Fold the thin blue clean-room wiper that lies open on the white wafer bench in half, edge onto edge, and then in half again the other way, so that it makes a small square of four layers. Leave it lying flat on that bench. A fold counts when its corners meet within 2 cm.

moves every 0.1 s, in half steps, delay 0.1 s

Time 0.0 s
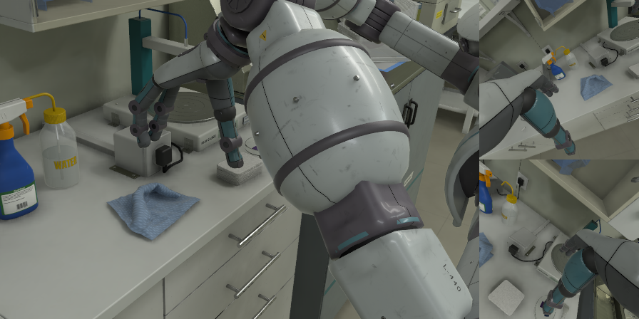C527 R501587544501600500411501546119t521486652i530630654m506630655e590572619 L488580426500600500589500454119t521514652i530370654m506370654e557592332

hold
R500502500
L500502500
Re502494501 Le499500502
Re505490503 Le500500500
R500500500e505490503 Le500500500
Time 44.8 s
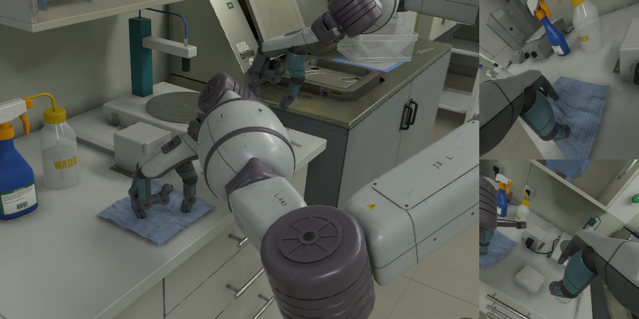C527 R521599527483598501413484547028t521522653i522588654m508554591e600553620 L471639473500600500593500537044t522486653i522397654m509446593e529593373

R529518471500500507500i500499500m500500501 L538502476t499501500
R530518474500500507500t500501500i500501500m500501501 L537502478
R530518474501500506500t500501500i500499500e486492489 L532502482i500501500
R529516476501500506500i499502500e484468488 L526502485501498498500
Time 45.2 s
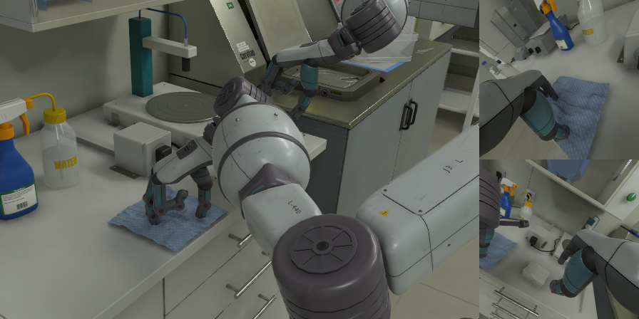C527 R527603521478597502414479547027t521525653i522589654m509554593e598556618 L478639469500600500593500538045t521486653i521396654m509446593e532592368

R526514476501500506500e482464487 L515502491i500502500
R520514482500500504500e487476487
R511508490e493488493
hold
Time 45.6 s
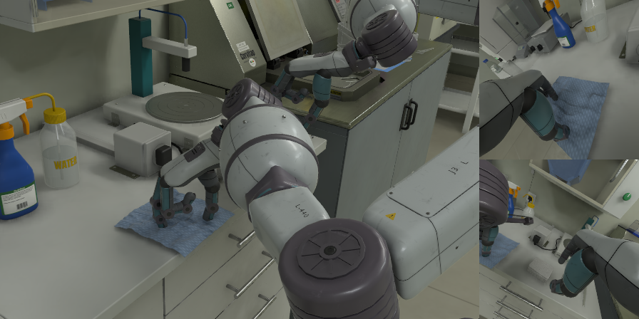C527 R532605517474596502415476547027t521525653i522591654m509555593e595551616 L481639467500600500592500539045t521486653i521397654m509446593e534592365

Li500502501
Li501502501
hold
Le504516505
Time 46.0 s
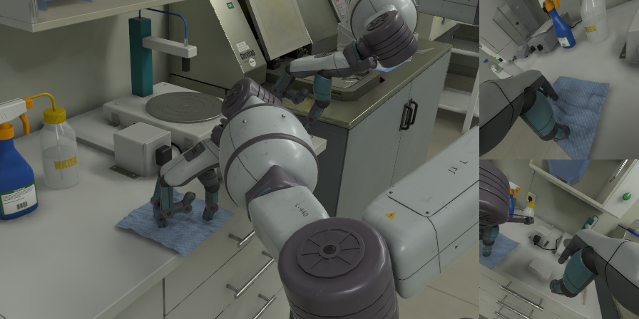C527 R532605517474596502415476547027t521525653i522591654m509555593e594550615 L481639467500600500592500539044t521486653i521398655m509446593e534592365

R500500500 Le512536507
Le519552512
Le522556514
Li501501499e523558516
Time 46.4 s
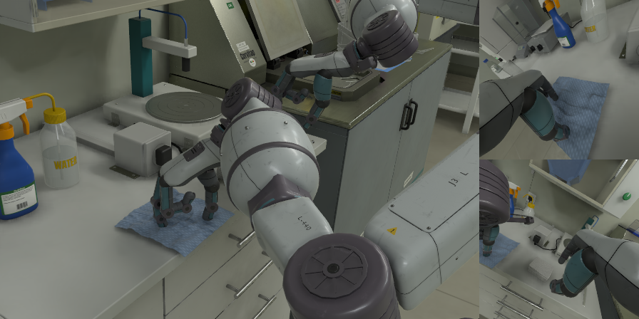C527 R532605517474596502415476547027t521525653i522591654m509555593e594550615 L481639467500600500592500539044t521486653i521398655m509446593e536598367

L500506500e522560518
Le524562522
Le527564526
L500504500i500500501e527562528
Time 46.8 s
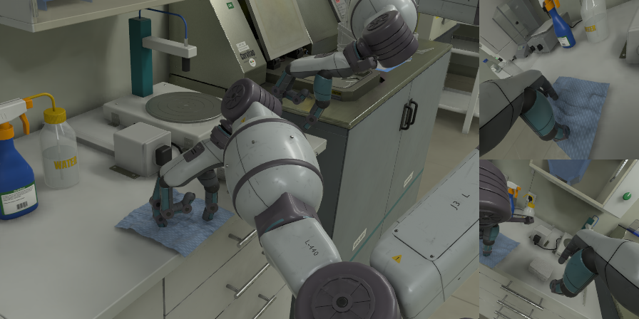C527 R532605517474597502415476547027t521525653i522591654m509555593e594550615 L481639467500600501592500539044t521486653i522399654m509446593e540609370

Le529564529
Li500499500e527554528
hold
Li499499500
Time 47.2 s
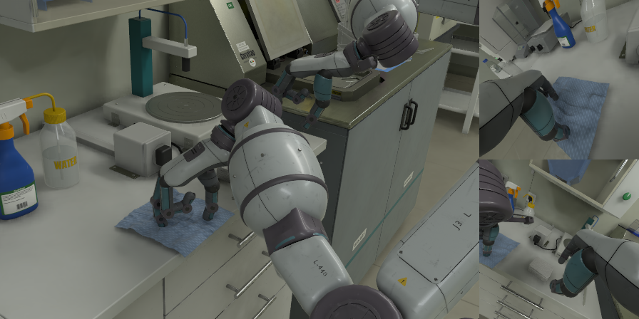C527 R532605517474596502415476547027t521525653i522591654m509555593e594550615 L481639467500600501592500538044t521486653i522398655m509446593e546621375

hold
hold
R491508488501500503500e483482482 L502506497498502499500
R482518475502502504500e464464466 L503506495499504497500
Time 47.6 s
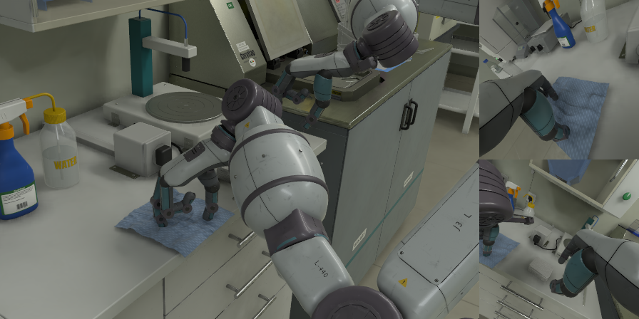C527 R532605517474596502415476547027t521525653i522591654m509555593e595550615 L481639467500600500592500538044t521486653i521398655m509446593e546622376

R476526462505502508500e450448451 L504504493501504498500i500499500
R472528457504500509500e450456444 L504502493501506498500t500498500i500501500
R472530454504500509500e446456434 L505492496500508504500t500499500
R472532457505500508500e447456430 L506478499498512511500t500495500i500505500m500500499
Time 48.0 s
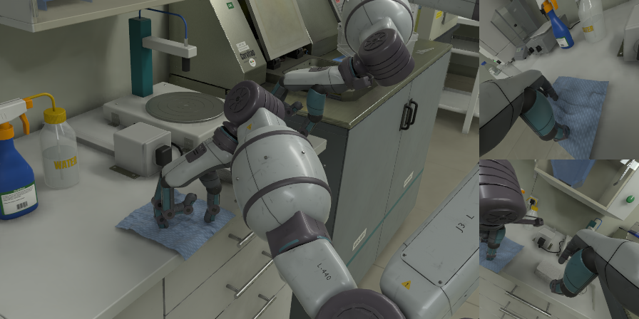C527 R527611509468595505417470547027t521525653i522591654m509555593e586541606 L482639466499600500594501534044t521486653i521397655m509446593e547621374

R473530455504500509500e449474431 L504468493500516519500t501492500i501508500m500501496
R473530455504500509500 L504470482503522523500
R474534454502502508500 L504482470504526524500t500499500i500501500m500500502
R472528454504502509500 L502486462507528523500t499499500i499501500
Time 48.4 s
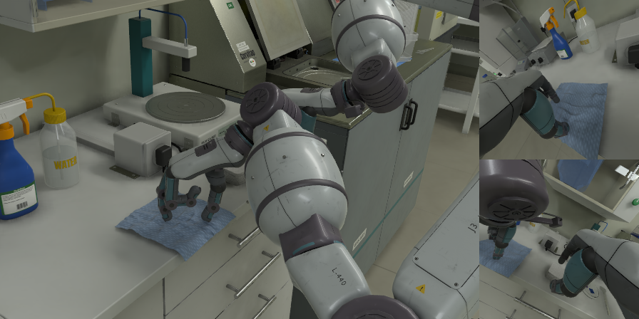C527 R521617501463593508419464546027t521525653i522591654m509555593e575537593 L482634464486599501597513522033t522479653i522405655m509446589e549617366

R472532454504500509500 L504496455507528523500t500499500i500503500m500499502
R473532455504500509500 L505498454509530524500t500495499i500507499m500500498
R476530459504500509500 L504500455507530523500t500498500i500502500m500499500
R476526462504500509500 L503500460508526521500t500498500i500502500m500500501
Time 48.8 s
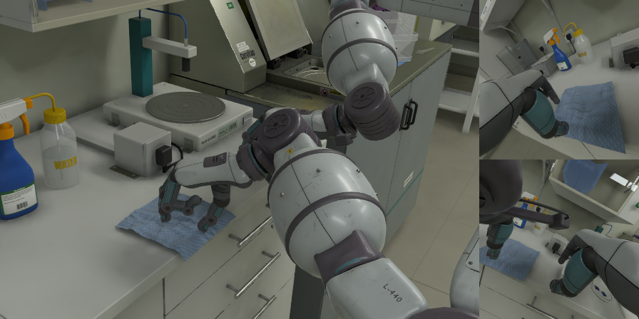C527 R515624491457590510422458546027t521525653i522591654m509555593e568543581 L482632456471595509596529503029t521476653i522409654m509446591e560603345

R477526465503500507500 L501498463507524519500t500496500i500505500m500500499e528352428
R479524469501500506500 L502500466506522518500t500501500i500500501m500500501e509334447
R480520471502500508500e487534468 L501498468506520518500t500501500i500499500e491320469
R484526472504500509500e490560475 L502504473507522519500t500500501
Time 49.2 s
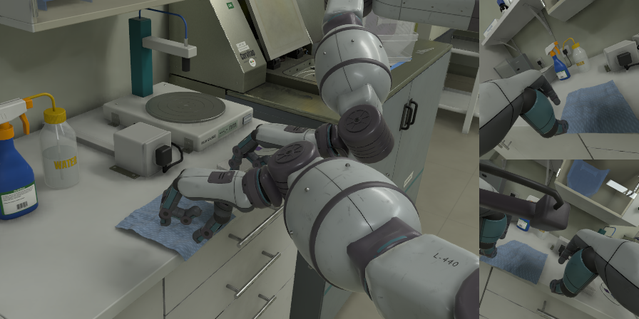C527 R510628484453587512424453545027t521525653i522591654m509555593e563547571 L483632449460590519590542489027t521475653i522410655m509446592e566574330

R486532470504500512500e491572473 L503508476507526519500t500499500
R490534470507500519500e484538450 L505516480509530520500t500499500
R495540474510498522500e474490421 L509526485514530520500
R500538474512498526500e469462397 L510532487515528521500
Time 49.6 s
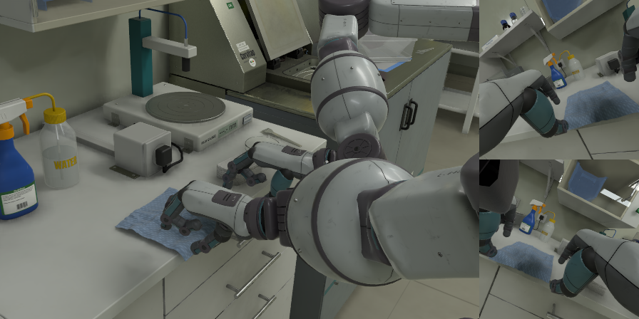C527 R507635479444582516429444543027t521525653i522591654m509555593e560558564 L483634445453582532580555476027t521475653i522409655m509446593e562543330

R501538475512498526500e474466390 L511536490514528523500
R501536479510498525500e480480391 L509536496514528523500
R496534488511498523500e486492405 L507536500514528523500
R490524496511500521500e491498422 L501530506515524521500
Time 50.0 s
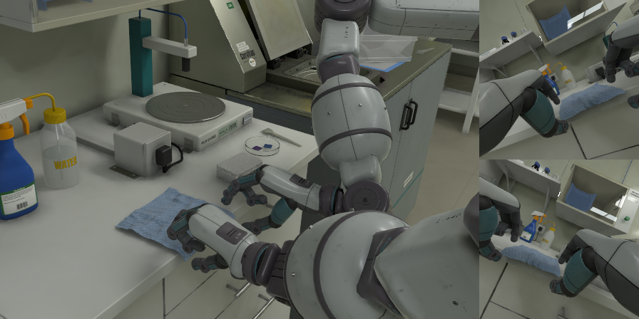C527 R507642474430568520441428536027t521525653i522591654m509555593e555552543 L485640444449571549565569468027t521475653i522409655m509446593e563547329

R482514506508502517500e496496441 L490522508514518520500
R478508510506500513500e499494464 L483514513511510516500
R478504512506500509500e500496474 L477508514508504514500
R487500511506500506500 L482502515505500510500
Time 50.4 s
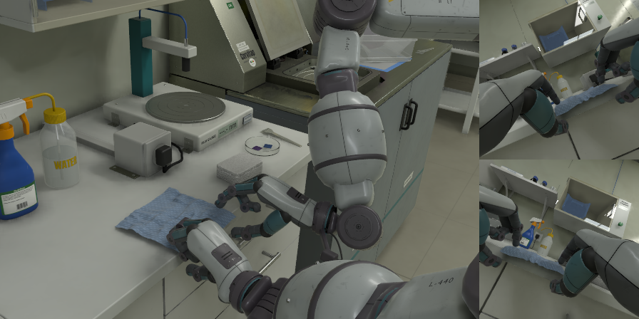C527 R502644476422558524450419532027t521525653i522591654m509555593e554551530 L483644446446559560551580468027t521475653i522409655m509446593e566562327

R494500506 L489500507504500505500
hold
L500500500
hold
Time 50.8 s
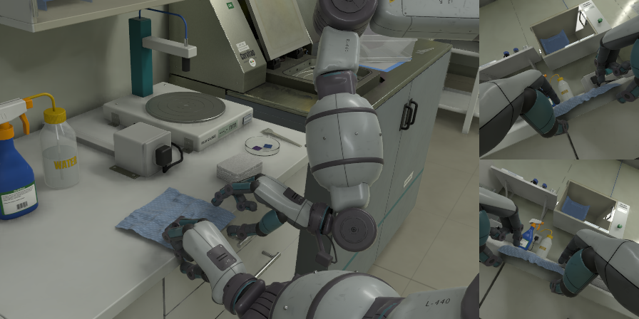C527 R501644477421556525452418530027t521525653i522591654m509555593e554551528 L481644448445556562549582469028t521475653i522409655m509446593e568569328

R496502500 L501500503t500499500
R488506497 L501498503
R486506496t500503500i500498500 L502496504t501500500i500503500
R493502496t500502500i500499500 Lt500497500i500502500
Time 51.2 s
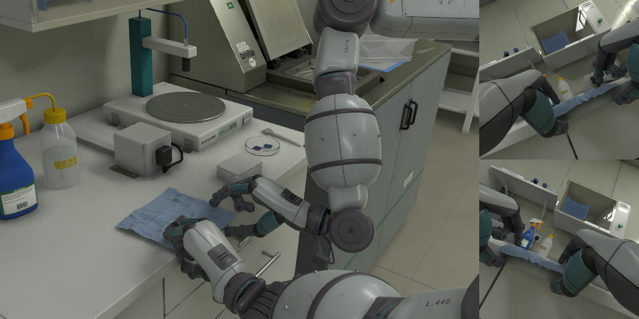C527 R500645476421556525451418530027t521525653i522591654m509555593e554551528 L481644448444556562549582470028t521476653i522409655m509446593e568569328

R499498497t500505500i500496500m500499497 L502496501t501494499i501505499m500500497
R501496498t501505499m500499496 L503496499m500501496
R503496499t501506499i501495499m500499496 L504496498t500494499i500504499m500501496
R504496498t501506499i501496499m500500496 L504496498t500495500i500502500m500500496
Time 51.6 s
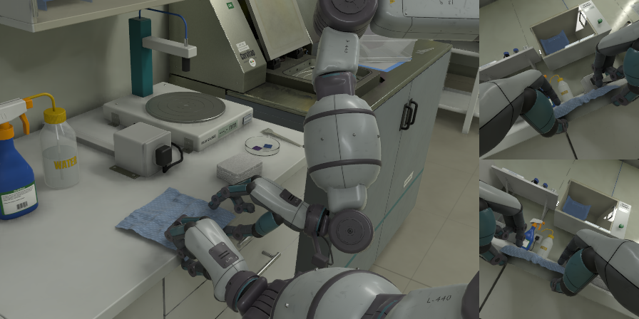C527 R499644476421556525451418530021t521529653i522587654m509554590e554551527 L482643448444556562549582470021t522472653i523414654m509446590e568568327

R504496498m500500496 L504496498m500500496
R504496498t500503500i500498500m500500496 L504496498t500497500i500502500m500500496
R504496498t500502500m500500497 L504496498t500497500i500503500m500500497
R504498498t500503500i500497500m500501497 Lt500496499i500504500m500499497
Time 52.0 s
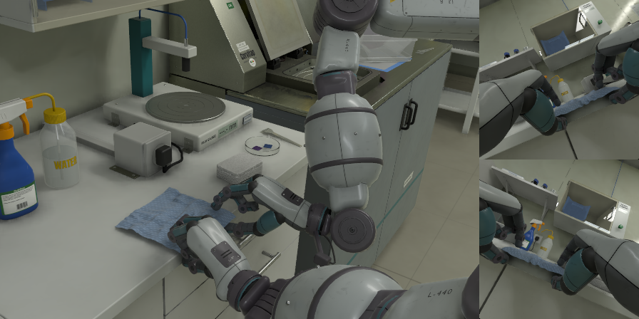C527 R500643475421556525451418530014t522534652i523583654m509554585e554551527 L482642448444556562549582470016t522467653i523416654m509446585e567566327

R504498498t500504500i500496500m500501497 L504498498t500495499i500505500m500499497
R504498498t499499501i499502501m500500509 L504498498t500500501i500498501m500500510
R504496498t499501501i500500501 L504498498t500498501i500500501
R504500498t499504501i500496501 L504500498t499495501i500503501
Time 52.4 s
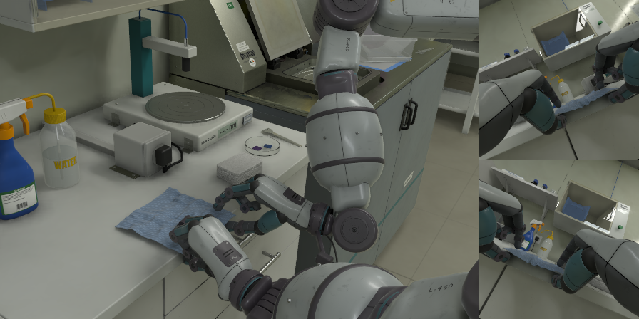C527 R501643475421556525451418530012t522535653i523582654m509554588e554550527 L483642447444556562549582470012t522464653i523418654m509446588e567564327

Rt500509500i501491500 Lt500491500i501509500
Rt500505500i501493500 Lt500496500i501505500
R500500500t500505500i501495500 Lt500496500i501506500
Rt500504500i501496500 Lt500497500i501505500
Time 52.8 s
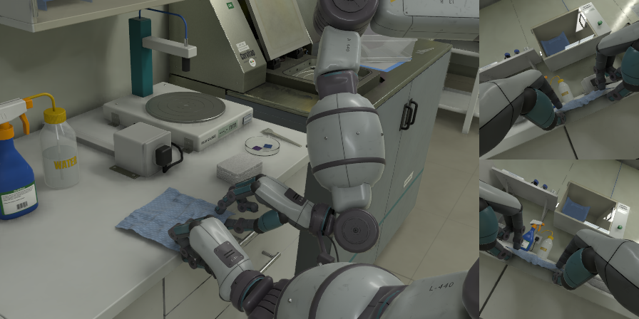C527 R501643474421556525451418530002t522542653i524575655m509554592e554550527 L483642447444556562549582470002t522458653i524425655m509446593e567563327

Rt500504500i500495500 Lt500496500
Rt500500499i500495500 L500500500t500502500i501505500
Rt500499500i501495500 L500500500t500502500i500505500
Ri501495500 Li500505500
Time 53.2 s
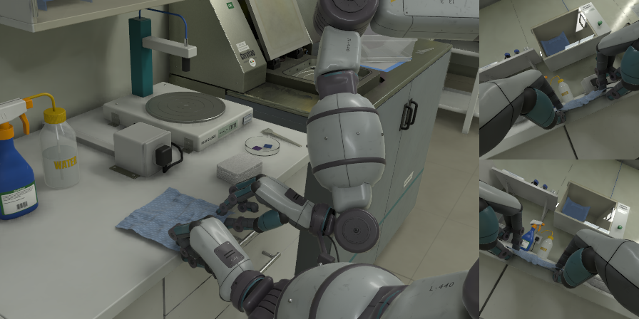C527 R502643474421556525451418530000t522544653i524569655m509554592e554550527 L484642447444556562549582470000t522457653i525431655m509446593e567563327

Ri501495500 Li500505499
Ri501495499 Li501505499
R500500500498500499500t500502499i500498499e500504512 L500500500498500499500t500496499i500502499m500500499
R499492502493500489500t500508498i500495498m500500499e501498536 L497492501494500491500t500493498i501504498m500500497
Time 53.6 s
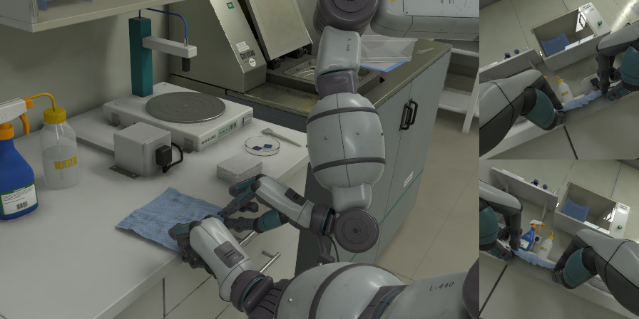C527 R502643474421556525451418530000t522543654i526563655m509554592e554550527 L484642447444556562549582470000t522458653i525436655m509446593e567563327

R496484502486500480500t501512498i501493498m500500496e504492563 L496484502488500481500t501488497i502509497m500501496
R491476506484500476500t500513497i501492497e506488581 L492476505483500473500t501488497i502509497m500500496
R490472508483500473500t501513497i502491497m500500496e510494591 L490472508483500473500m500500496
R487468511483500473500t501512497i502488496m500500496e514496593 L485466509483500473500t500488497m500500496
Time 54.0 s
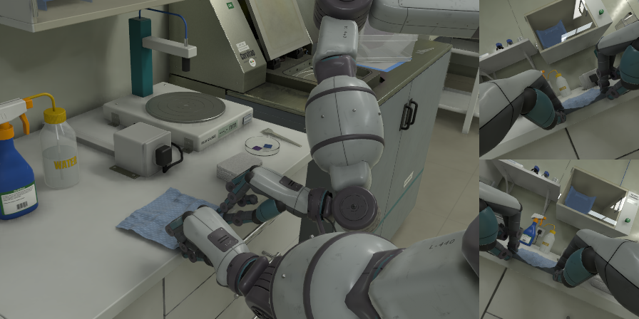C527 R501640475430568520441428537000t521546654i525564655m509554589e554549538 L483639447453568556559571463000t522456653i526438654m509446589e564553328

R480466509482500475500m500500496e518504593 L480466509483500473500m500500496
R474466512484498476500m500500496e522514591 L473466509482500475500t500488497m500500496
R468466518484498476500t501512496m500500496e525520590 L468468513482500475500m500500496
R463472522484498476500m500500496e525522581 L465472519483500473500t500487497m500500496e474454524
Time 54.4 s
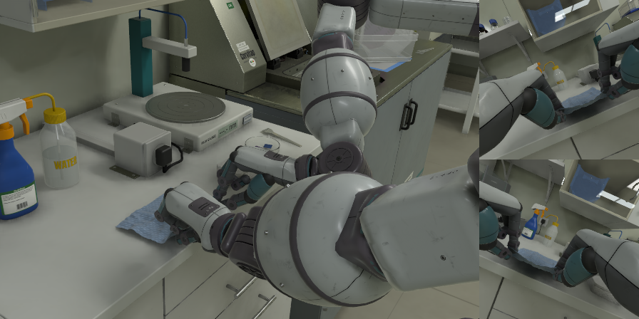C527 R497634476444582512429445544000t521546654i525564655m509554584e558550556 L479633449467581547571555455000t522456654i526437655m509446583e562540330

R458476523484500476500m500500496e524512568 L461474521485498474500e461440537
R451478526484500476500m500501497 L456476522486498477500i501511496m500499498e441416562
R448484527482500475500 L451484526484500476500m500499498e427390589
R444490529482498475500 L449490530483500473500m500499498
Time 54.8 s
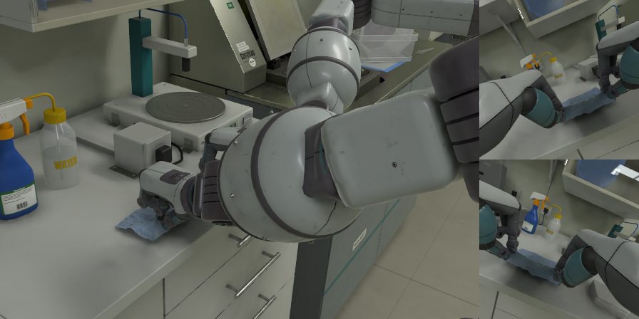C527 R489629481459591502421463550000t521546654i525564655m509555579e562552570 L472628453482591538579537450000t522455654i526437655m509445580e554528338

R445498532482498475500 L448496531483500473500t501487496m500499499
R446500530482500475500 L449500530485500474500
R451508526483500473500e511522521 L452510525483500473500
R457512521482500475500e509532515 L457516521482500475500
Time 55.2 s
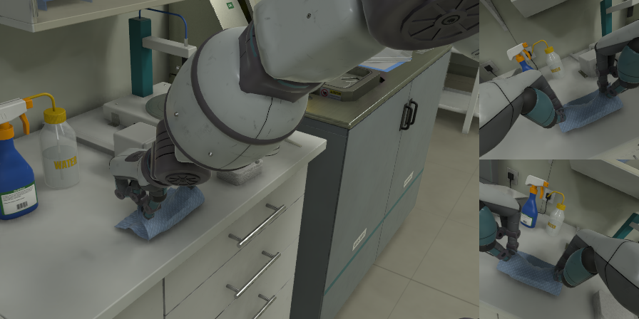C527 R479629486477597490416485553000t520546653i525564655m509555579e565552577 L462629459500596527584515447000t521455654i525437655m509444578e539507361

R461516521484500476500e507528511 L462516519482500475500
R470520519484500476500e504522505 L471520517484498476500
R474522515482500475500 L476522513484498476500
R479520511482500475500 L480520509482500475500
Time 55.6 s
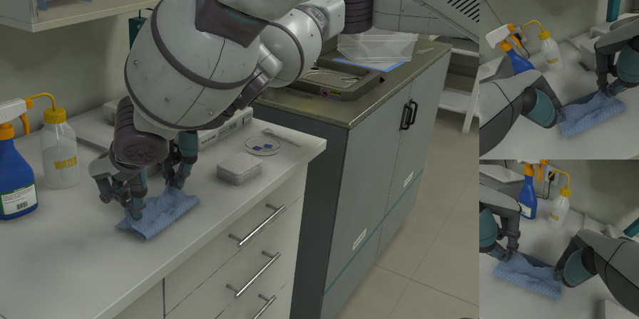C527 R472633490495598479416507553000t519546653i525563655m509555579e566558578 L456633462518597516585493447000t521455654i525437654m509444578e528497387

R486522508484500476500 L487520506482500475500
R490518505484500476500 L491518506482500475500e475502586
R492514505484500476500 L494514506484500476500e479516553
R496508502490500482500 L496510500487500483500e483520527
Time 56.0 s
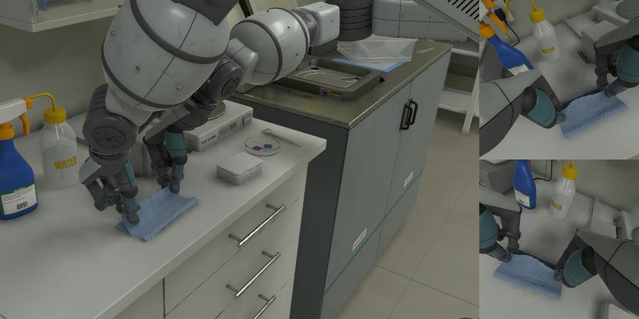C527 R470637491512594468419528551000t519546653i525563655m509555579e566562577 L454636463535594505581472449000t521456654i525437654m509444578e522495407

R498504499495500492500 Le493510507
hold
hold
R502500501
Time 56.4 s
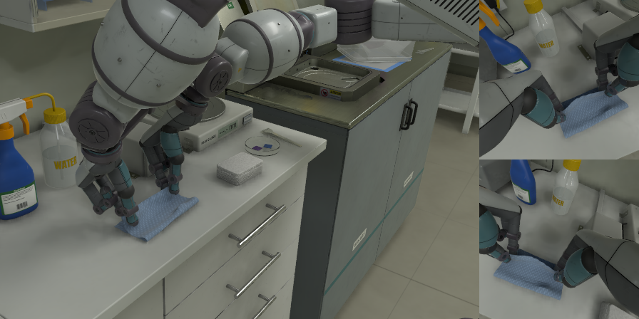C527 R470637491517592464420534550000t519546653i525563655m509555579e566564576 L454637463540592501580466450000t521456654i525437654m509444578e520497410

hold
R499502502
R499502502
hold
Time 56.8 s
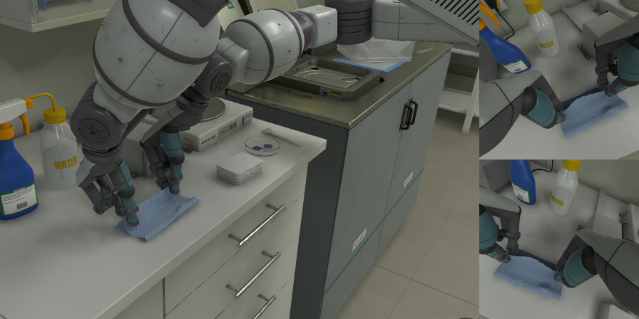C527 R470638491517592464420534550000t519546653i525563655m509555579e566564577 L454637463540592501580466450000t521456654i525437654m509444578e520497410

hold
hold
hold
hold
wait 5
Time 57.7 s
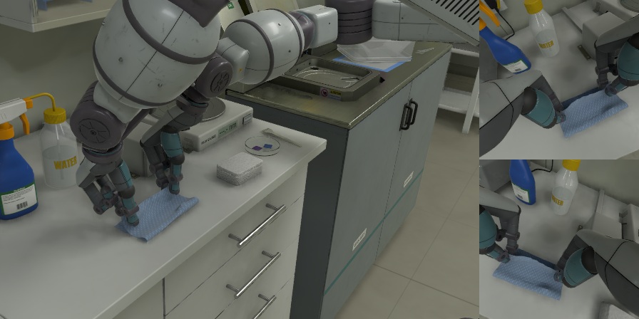C527 R470638491517592464420534550000t518546653i525563655m509555579e566564577 L454637463540592501580466450000t521456654i525437654m509444578e520497410

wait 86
R500498500t504509498i501493498m500500501 L499498502t501490497i501507498m500500501
R500496500t503496500i499508501m500499506 L499496502t500502499i499492501m500501506
R499494502t503482500i496526502m500499511 L499494502t500516500i497476501m500499509
R497494501t503477500i497527501m500501509 L497492501t500521500i496470501m500501511
R497492501i497523498m500500508 L497492501t500518500i497477499m500501509
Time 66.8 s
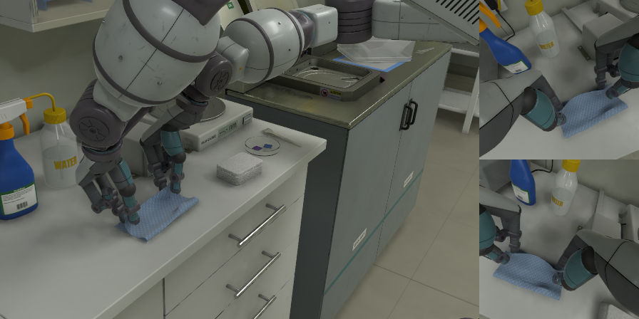C527 R470637491517592464420534550009t521536653i523577657m509554587e566564577 L454636463540592501580466450010t521464654i524424657m509444586e521497411

R497490501t500491500i499511498 L497492501i499489498m500500503
R499488502502500501500m500500502 L499490502502504501500m500500502
R499484502m500500501 L499484502503508502500t500501500
R500480500502500504500 L500480500502512504500
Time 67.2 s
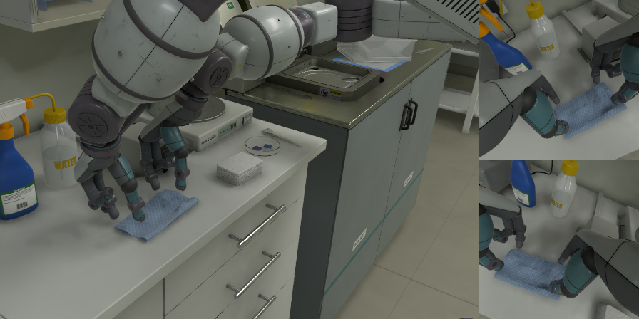C527 R469635491517592465420533550031t521523653i522593655m509555592e566563577 L453634463539592501579467449030t521477653i522408654m509445592e521496410

R500476500503500507500 L502478501503516507500
R506474501505500508500 L502476504503520507500
R513472506506500506500 L502478504505520508500
R529470511505500508500 L507482507505524510500
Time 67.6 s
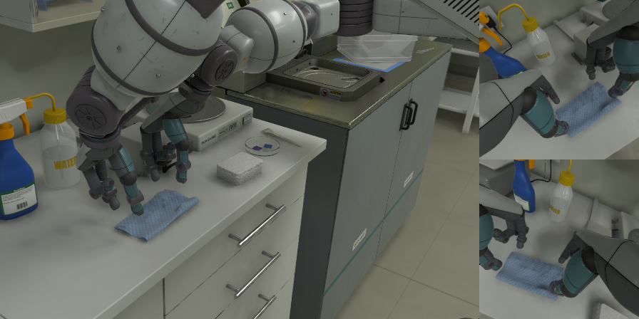C527 R470630492513594467419529551031t521522653i522593655m509554593e566560578 L453630463535593498574471439031t521478654i522407654m509445593e523495405

R546466517505500510500 L514488511505528510500
R561460523507500511500 L520492517507532511500
R567458525508500510500 L523494519506534513500
R569460526508500510500 L525498517506534513500
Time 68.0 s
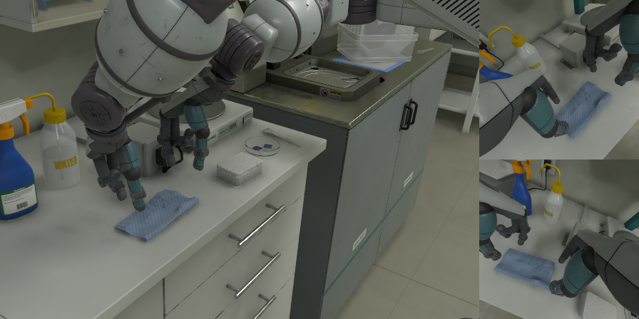C527 R479623496505596472417520552031t521522654i522593655m509554593e570554586 L456628466527596496561480424031t521478654i522407654m509445593e524497398

R569462526508498510500 L523498519506534513500
R568462527508498510500 L523498519509534512500
R568460527506500509500 L525496520509534512500
R569460526506500509500 L525498517506534513500
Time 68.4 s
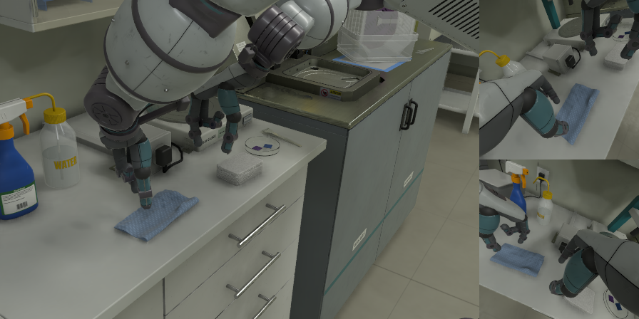C527 R493614501497597477416510553031t521522654i522593655m509554593e577547597 L461627470516599495542489410031t521478654i522407654m509445593e525500390

R567462525508500510500 L523496519506534513500
R559468522506500509500 L523498519507536511500
R547474519505500508500 L523498516507534511500
R527484510 L519498514507530511500
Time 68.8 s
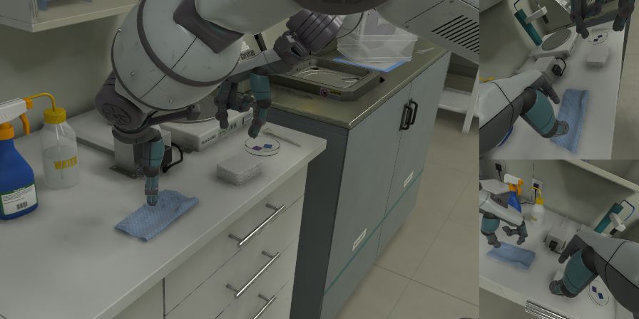C527 R506607506489598481415501553031t521522654i522593655m509554593e584542605 L465627474506600496519495402031t521478654i522407654m509445593e525505383

L516498512506524509500e503526472
R500500500501500498500 L510502506504514505500e500524481
hold
hold
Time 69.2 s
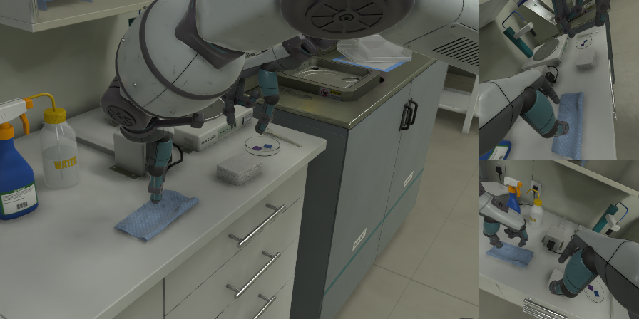C527 R508606507489598482415500553031t521522654i522593655m509554593e587541607 L468626476499600499505500400031t521478654i522407654m509445593e526510378

L499498502
R500500500
hold
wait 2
R500498500
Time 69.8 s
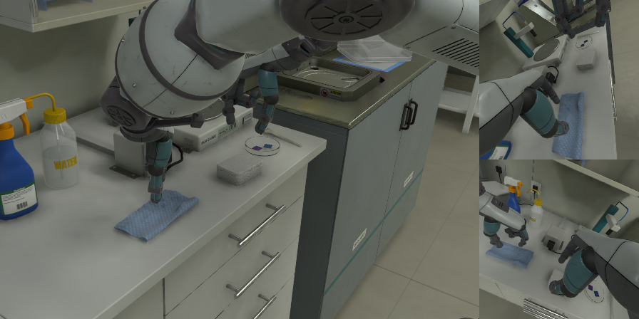C527 R508606507489598482415500553031t521522654i522593655m509554593e586541607 L468626476500600500505500400031t521478654i522407654m509445593e526511378

hold
hold
hold
L506510509500498500500
L512522519500494500500
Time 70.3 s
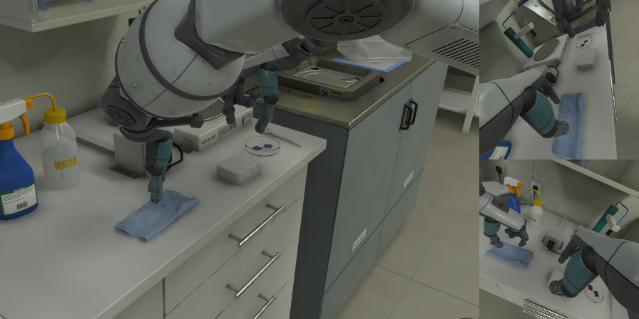C527 R508605507489598482415500553031t521522654i522593655m509554593e586540607 L468626476500600500505500400031t521478654i522407654m509445593e526511378

L518532528498492499500
L520534529500490500500
L514532523
L507530511500496500500
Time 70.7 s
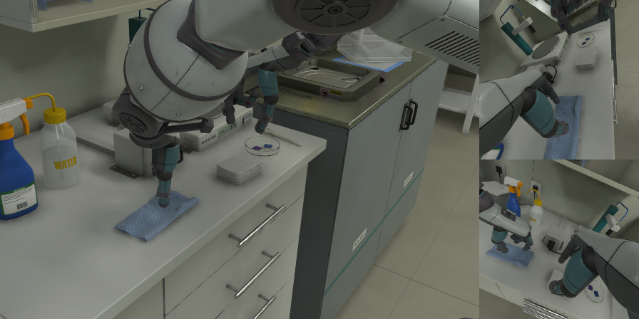C527 R508605507489598482415500553031t521522654i522593655m509554593e586540607 L471632481500600499510499401031t521478654i522407654m509445593e524510383

R499500497 L502526504
L502524501
L500520500
L500516500502498501500
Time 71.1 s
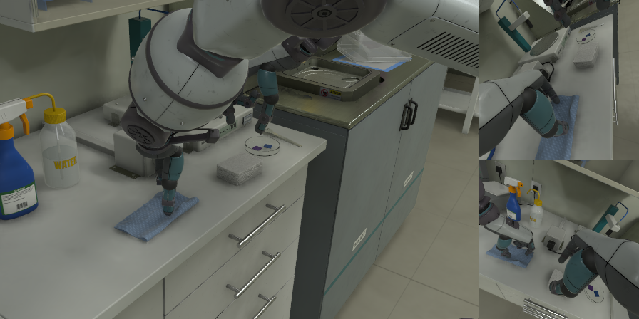C527 R508605507489598482415500553031t521522654i522593655m509554593e586540607 L472638482501600499512499401031t521478654i522407654m509445593e522512386

R502500501 L501510498502492501500
L500504496500482500500
L500504496500474500500
L500502496500468500500t501499500
